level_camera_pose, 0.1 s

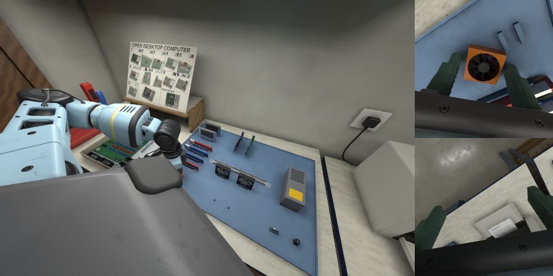R 402 109 -229, 0 100 0, -66 0 75, 110. L -125 484 335, -1 100 0, -30 0 95, 60. Base. Head 49 41. Camera 509, 0 66 75, 100 0 0
R600527193500600500434500575110 L469621334499600500470500595060 B500500500 E500500

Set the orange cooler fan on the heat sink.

L469621334499600500470500595020 E499500
